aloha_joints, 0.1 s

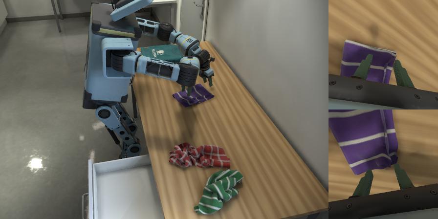R joints 99 30 -108 105 78 -72 58, 420 -119 874, 0 0 -100, 34 -94 0, 50. L joints 93 -7 -100 49 -109 68 -98, 590 -54 879, 28 1 -96, 32 -94 8, 50. Torso joints 486. Base. Camera -24 -1459 1893, 17 75 -64, 98 -22 0
[1.626, -0.130, -1.753, 0.857, -1.896, 1.191, -1.704, 0.45, 1.721, 0.530, -1.879, 1.839, 1.370, -1.248, 1.011, 0.45, 0.486, 0.000, 0.000, 0.000]

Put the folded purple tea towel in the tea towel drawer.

[1.638, -0.064, -1.730, 0.905, -1.827, 1.262, -1.756, 0.45, 1.711, 0.459, -1.863, 1.838, 1.367, -1.271, 1.080, 0.45, 0.486, 0.000, 0.000, 0.000]
